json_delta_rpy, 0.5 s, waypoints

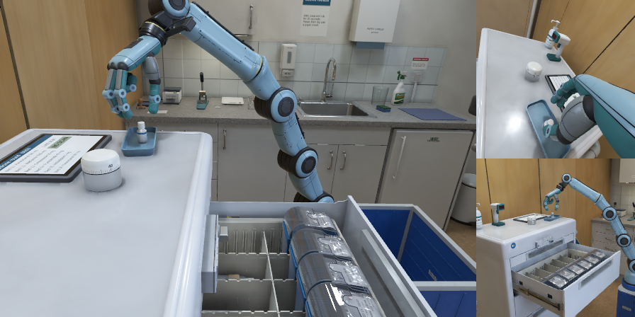R 808 409 1321, -7 12 -99, 70 71 4, 51, tips 18 22 148, 28 90 149, 8 91 149, -12 47 76, -26 47 68. Camera 617 1155 1515, -5 -92 -39, -100 4 3

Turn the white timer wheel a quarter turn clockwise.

{"arm": {"position": {"x": 21.4, "y": 164.5, "z": 3.0}, "rotation": {"roll": 29.7, "pitch": 20.2, "yaw": -1.2}, "grip": 0.68, "thumb": {"thumb_x": 0.0, "thumb_y": -13.8, "thumb_z": 0.0}, "index": {"index_x": -0.1, "index_y": 13.3, "index_z": 0.0}, "middle": {"middle_x": -0.1, "middle_y": 13.3, "middle_z": 0.0}, "ring": {"ring_x": -0.1, "ring_y": 0.4, "ring_z": 2.6}, "little": {"little_x": 0.9, "little_y": -1.1, "little_z": 2.8}}}
